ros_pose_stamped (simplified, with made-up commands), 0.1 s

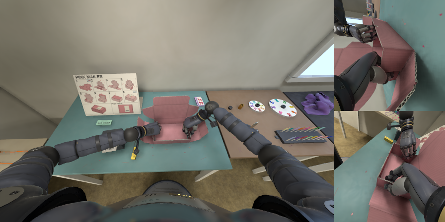R 445 -124 857, -24 -1 -97, -5 100 0, 0, tips 17 37 124, 25 48 124, 5 50 125, -14 52 123, -27 49 109. L 492 92 837, 68 2 -73, -4 100 -1, 0, tips 15 -39 124, 21 -51 126, 4 -51 124, -13 -49 121, -28 -48 109. Base. Head 2 52. Camera 121 2 1499, 62 2 -79, 3 -100 0
right_pose: {position: {x: 0.4450, y: -0.1245, z: 0.8566}, orientation: {x: 0.027, y: -0.992, z: 0.003, w: 0.124}}
right_gripper: {position: 0.0000}
right_thumb: {thumb_x: 0.0169, thumb_y: 0.0373, thumb_z: 0.1238}
right_index: {index_x: 0.0253, index_y: 0.0483, index_z: 0.1241}
right_middle: {middle_x: 0.0051, middle_y: 0.0503, middle_z: 0.1253}
right_ring: {ring_x: -0.0140, ring_y: 0.0515, ring_z: 0.1226}
right_little: {little_x: -0.0271, little_y: 0.0493, little_z: 0.1088}
left_pose: {position: {x: 0.4915, y: 0.0921, z: 0.8372}, orientation: {x: -0.022, y: 0.931, z: 0.004, w: 0.364}}
left_gripper: {position: 0.0000}
left_thumb: {thumb_x: 0.0154, thumb_y: -0.0392, thumb_z: 0.1237}
left_index: {index_x: 0.0209, index_y: -0.0514, index_z: 0.1258}
left_middle: {middle_x: 0.0043, middle_y: -0.0514, middle_z: 0.1244}
left_ring: {ring_x: -0.0126, ring_y: -0.0492, ring_z: 0.1210}
left_little: {little_x: -0.0281, little_y: -0.0481, little_z: 0.1091}
base: {forward: 0.0000, left: 0.0000, turn_left: 0.000}
head: {pan: 0.034, tilt: 0.906}

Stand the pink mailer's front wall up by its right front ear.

right_pose: {position: {x: 0.4442, y: -0.1246, z: 0.8445}, orientation: {x: 0.025, y: -0.992, z: 0.005, w: 0.122}}
right_thumb: {thumb_x: 0.0186, thumb_y: 0.0678, thumb_z: 0.1097}
right_index: {index_x: 0.0193, index_y: 0.0360, index_z: 0.1178}
right_middle: {middle_x: 0.0049, middle_y: 0.0416, middle_z: 0.1200}
right_ring: {ring_x: -0.0116, ring_y: 0.0445, ring_z: 0.1197}
right_little: {little_x: -0.0270, little_y: 0.0491, little_z: 0.1087}
left_pose: {position: {x: 0.4936, y: 0.0943, z: 0.8281}, orientation: {x: -0.023, y: 0.933, z: 0.009, w: 0.359}}
left_thumb: {thumb_x: 0.0228, thumb_y: -0.0673, thumb_z: 0.1100}
left_index: {index_x: 0.0187, index_y: -0.0273, index_z: 0.1135}
left_middle: {middle_x: 0.0045, middle_y: -0.0500, middle_z: 0.1239}
left_ring: {ring_x: -0.0121, ring_y: -0.0466, ring_z: 0.1197}
left_little: {little_x: -0.0270, little_y: -0.0478, little_z: 0.1086}
head: {pan: 0.032, tilt: 0.906}
